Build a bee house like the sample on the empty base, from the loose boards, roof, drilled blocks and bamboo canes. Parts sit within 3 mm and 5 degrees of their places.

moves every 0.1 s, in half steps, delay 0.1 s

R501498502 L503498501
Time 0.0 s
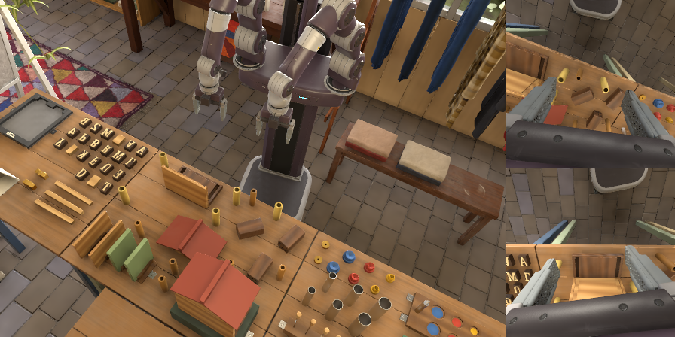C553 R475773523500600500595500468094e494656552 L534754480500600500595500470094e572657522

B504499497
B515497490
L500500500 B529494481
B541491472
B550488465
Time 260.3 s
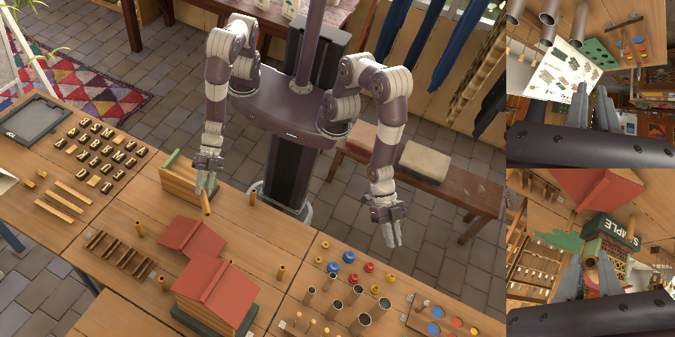C553 R476778439482568428596529504023e492672495 L625769387526565428594500534014e601667454

R537510581501562460500
R529510564503544475500
R521510545503528485500
R516512536504518489500
R515512534505516491500
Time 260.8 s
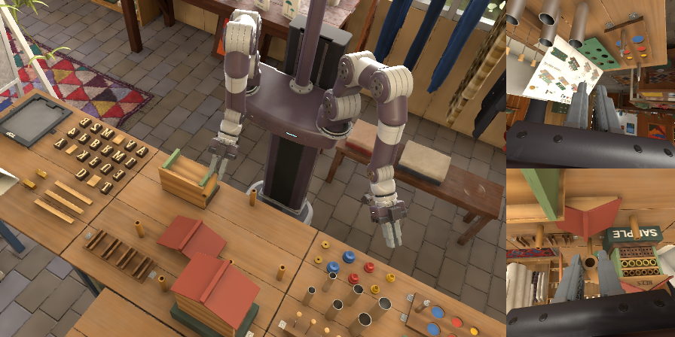C553 R484781455472575439593504463023e502669498 L625769387526564428594500534014e601667454

R518518537505516491500
R518522537506514492500
R510516525505508496500
hold
R498500504
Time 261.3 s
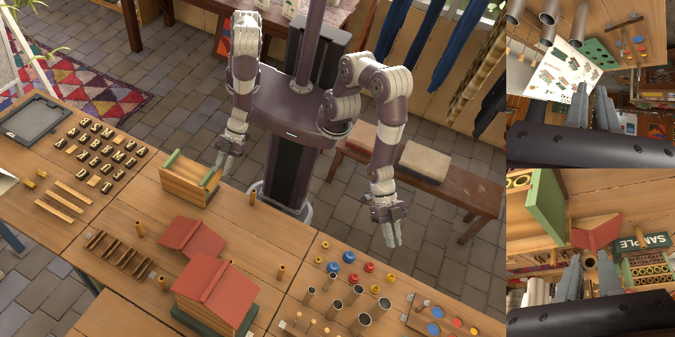C553 R488785462470579446588501453023e505671497 L625769387526564428594500534014e601667454

hold
B499499500
B494494500
B484483500
R498498507 B473472500
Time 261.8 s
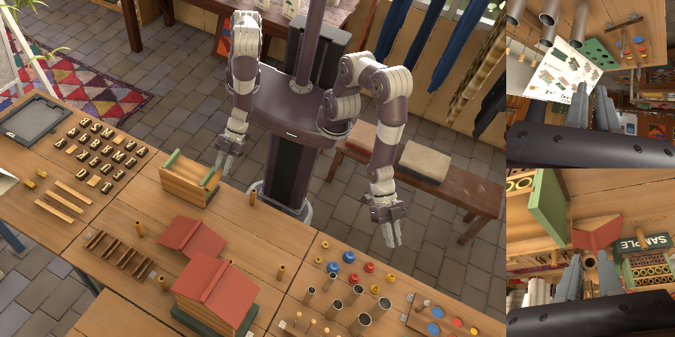C553 R487785464470579446588501453023e504671501 L625770389526565428594500534014e600667458

B465464500
B462461500
B463463500
B470470500
B481480500
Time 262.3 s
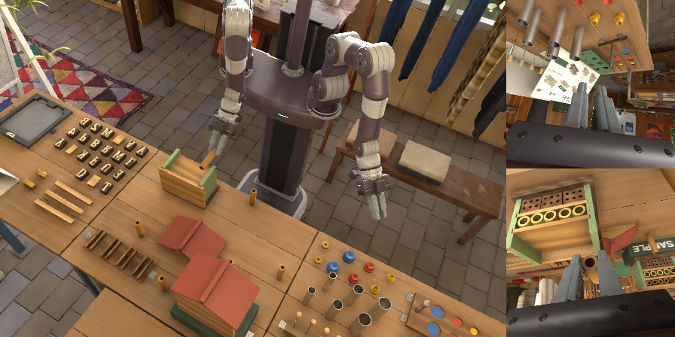C553 R480785491471578445588500453023e497671525 L617768416526564428594500534014e593667482

B492491500
hold
hold
hold
hold
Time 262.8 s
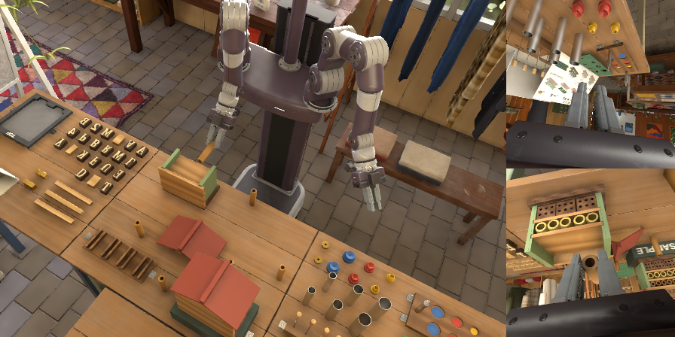C553 R479785493470579446588501453023e496671528 L616769418526565428594500534014e592667485

hold
hold
hold
hold
hold
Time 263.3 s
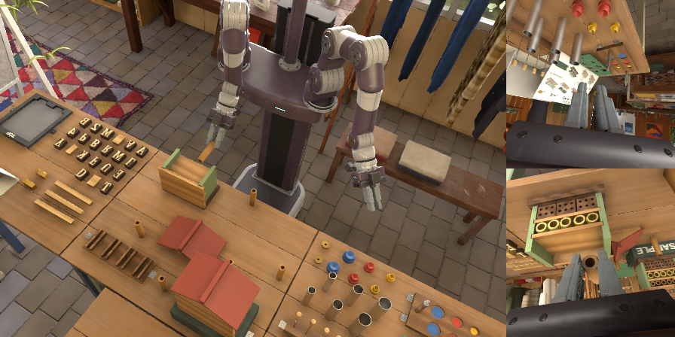C553 R479785494471579446588501453023e496671528 L616769419526564428594500534014e592667485

R500502503
R498524507503500500500
R498546510504498502500
R496554508
R496550501497500500500
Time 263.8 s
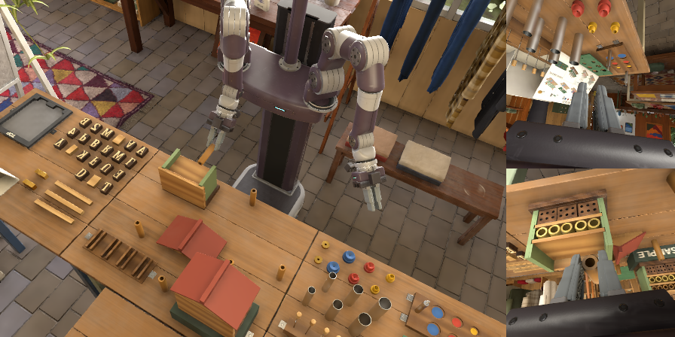C553 R478792495470580447589502454023e496679523 L616769419526564428594500534014e592667485

R496542495496500498500
R495532494496500498500
R497516497497500497500
R497504500
hold
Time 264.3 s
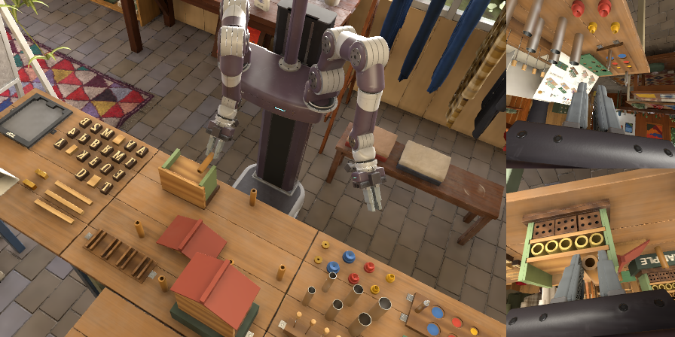C553 R478801493471579446588500453023e494687518 L616769419526564428594500534014e592667485

hold
R503514487
R504530473
R504530471
R502518477
